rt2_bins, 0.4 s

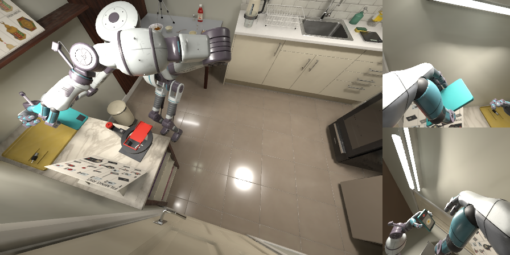R 696 -61 1269, -55 81 22, 83 49 25, 91, tips 21 2 153, 34 113 155, 9 113 155. L 635 212 1406, 35 -52 -78, -90 -41 -14, 67, tips 20 -13 153, 29 -100 154, 6 -100 155. Base. Camera 609 817 1826, -40 -30 -87, -56 83 -3

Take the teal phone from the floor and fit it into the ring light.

0 137 106 133 138 207 156 61 128 128 128 128 128 128 128 128 128 138 60 117 110 134 143 144 128 128 128 128 128 128 128 128 128 128 128 128
